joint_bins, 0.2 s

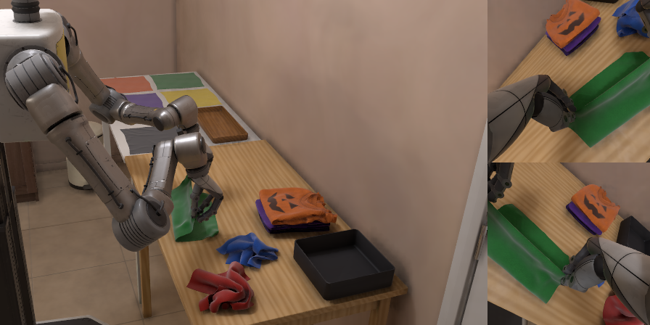R joints 30 30 -62 116 26 -94 69, 470 -71 862, -37 -4 -93, 92 9 -37, 0, tips 17 41 135, 25 53 135, 6 53 136, -11 51 132. L joints 21 33 -47 118 26 -94 52, 488 159 870, -36 5 -93, -92 11 36, 0, tips 18 -46 132, 25 -59 135, 7 -57 134, -11 -55 131. Torso joints 849. Base. Camera 230 -1492 1747, 23 87 -44, 97 -24 4

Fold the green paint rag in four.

131 126 129 117 134 132 125 0 128 128 128 128 128 128 128 128 128 128 128 128 133 125 129 115 135 130 125 0 128 128 128 128 128 128 128 128 128 128 128 128 128 128 128 128
